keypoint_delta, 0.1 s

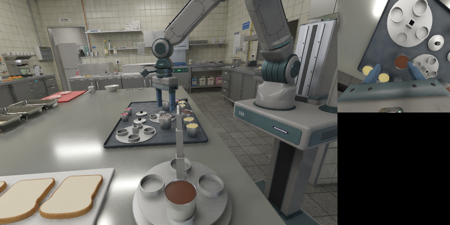R -22 201 653, 0 100 -1, -62 0 78, 74. Camera 1170, -2 33 94, 100 5 0

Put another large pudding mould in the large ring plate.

R494522529500500500501500501
